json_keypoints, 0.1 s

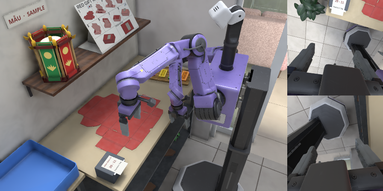R 236 83 885, -17 -3 -99, 97 -21 -16, 94. L 326 488 1219, 0 0 -100, 0 -100 0, 94. Base. Camera -45 1104 1947, 35 -69 -63, -91 -42 -3
{"right": {"points": [256.1, 86.4, 1002.9, 181.1, 94.5, 893.6, 291.2, 70.8, 875.7]}, "left": {"points": [325.9, 488.1, 1339.2, 325.8, 431.1, 1219.2, 325.9, 545.1, 1219.2]}, "base": [0.0, 0.0, 0.000]}

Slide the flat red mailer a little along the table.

{"right": {"points": [271.3, 89.4, 1002.7, 230.6, 90.2, 876.2, 342.8, 76.5, 891.4]}, "left": {"points": [325.7, 488.2, 1339.3, 325.7, 431.1, 1219.3, 325.8, 545.1, 1219.3]}}
